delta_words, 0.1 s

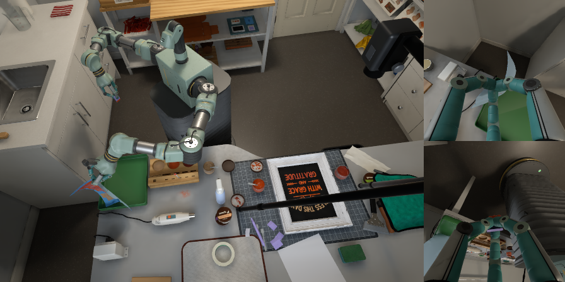R -642 1081 1020, 25 94 -24, 94 -17 30, 1, tips 0 -8 146, 7 1 146, -9 7 147. L -574 983 437, -66 65 -39, -72 -38 58, 0, tips 0 7 132, 7 0 132, -4 -5 132. Base. Camera 1280, -6 84 53, 100 7 0

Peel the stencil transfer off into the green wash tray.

R right 0 tipaway 0 close 1t500511495i485495492m515489490 L up 1 near 2 tipaway 0 open 5t500488490i482506485m516512484 B500500500
